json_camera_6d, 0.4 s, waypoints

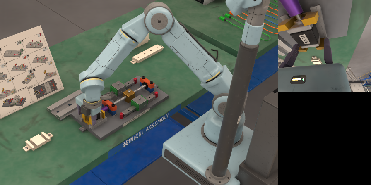R -178 111 1693, -5 77 63, 71 47 -53, 71. Base. Camera 1217, 4 -77 -63
{"arm": {"position": [-0.178, 0.111, 1.693], "rotation": [0.707, -0.421, 0.568, 0.706, 0.474, -0.527], "gripper": 0.071}, "base": [0.000, 0.000, 0.000]}

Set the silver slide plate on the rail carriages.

{"arm": {"position": [-0.177, 0.087, 1.674], "rotation": [0.706, -0.420, 0.571, 0.707, 0.474, -0.525], "gripper": 0.070}, "base": [0.000, 0.000, 0.000]}
